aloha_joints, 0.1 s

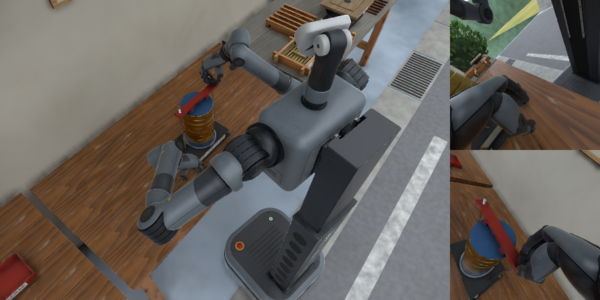R joints 27 18 -26 119 27 -94 12, 538 -46 335, 0 -1 -100, 81 59 -1, 20, tips 16 27 124, 25 63 124, 6 65 125, -14 58 121. L joints 9 67 -42 116 91 -57 -72, 367 214 90, 0 -1 -100, 17 98 -1, 41, tips 17 -18 124, 26 -75 125, 6 -75 125, -15 -76 121. Torso joints 733. Base. Camera -255 582 1274, 43 -38 -82, -66 -75 0
[0.158, 1.170, -0.730, 2.021, 1.596, -0.992, -1.260, 0.42, 0.017, -0.018, 0.124, 0.026, -0.075, 0.125, 0.006, -0.075, 0.125, -0.015, -0.076, 0.121, 0.477, 0.306, -0.461, 2.082, 0.471, -1.649, 0.209, 0.21, 0.016, 0.027, 0.124, 0.025, 0.063, 0.124, 0.006, 0.065, 0.125, -0.014, 0.058, 0.121, 0.733, 0.000, 0.000, 0.000]

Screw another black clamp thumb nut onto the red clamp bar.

[0.158, 1.170, -0.730, 2.022, 1.595, -0.992, -1.259, 0.42, 0.017, -0.017, 0.124, 0.026, -0.075, 0.125, 0.006, -0.075, 0.124, -0.015, -0.076, 0.121, 0.467, 0.307, -0.465, 2.079, 0.467, -1.637, 0.206, 0.05, 0.018, 0.043, 0.119, 0.024, 0.054, 0.122, 0.006, 0.057, 0.122, -0.013, 0.058, 0.121, 0.733, 0.000, 0.000, 0.000]
